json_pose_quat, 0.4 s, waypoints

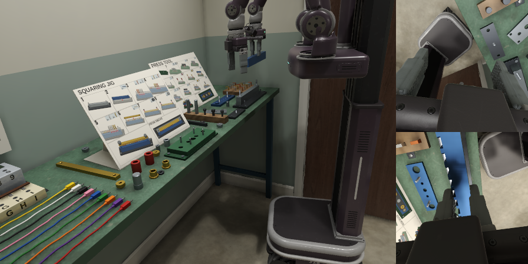R 315 -273 1069, 0 -1 -100, -97 24 0, 24. L 352 130 1063, -1 0 -100, 59 -81 0, 94. Base. Camera 168 1292 1263, 29 -88 -37, -96 -28 -8
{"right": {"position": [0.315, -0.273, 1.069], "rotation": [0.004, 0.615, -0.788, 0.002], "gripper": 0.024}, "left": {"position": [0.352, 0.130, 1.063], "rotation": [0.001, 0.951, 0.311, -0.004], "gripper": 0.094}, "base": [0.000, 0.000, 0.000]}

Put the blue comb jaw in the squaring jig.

{"right": {"position": [0.296, -0.278, 1.039], "rotation": [0.006, 0.616, -0.788, 0.004], "gripper": 0.010}, "left": {"position": [0.353, 0.130, 1.062]}, "base": [-0.001, 0.000, -0.002]}
